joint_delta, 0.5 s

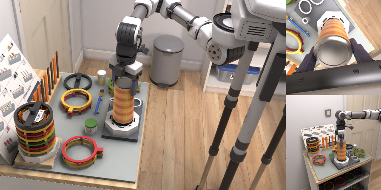R joints 48 96 -80 131 -79 94 -157, 579 111 218, 0 0 -100, -87 49 0, 72. Torso joints 668. Base. Camera 470 1077 1005, 3 -77 -64, -99 -11 8

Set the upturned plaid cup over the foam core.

R498497493497493497499490 B500500500
